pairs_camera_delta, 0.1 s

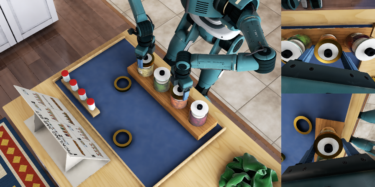R 22 -163 1732, 3 54 84, 48 -74 47, 83. L 174 -15 1623, 2 56 83, 43 74 -51, 83. Base. Camera 1497, -2 -55 -84

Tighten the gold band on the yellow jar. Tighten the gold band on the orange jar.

R: position x=-2 y=+5 z=+2 rotation rx=-0.5 ry=+2.2 rz=+3.9 grip=-11 | L: position x=-1 y=+3 z=+10 rotation rx=+0.7 ry=+0.9 rz=+0.8 grip=-11 | base forward=+0 left=+0 turn_left=+0.0
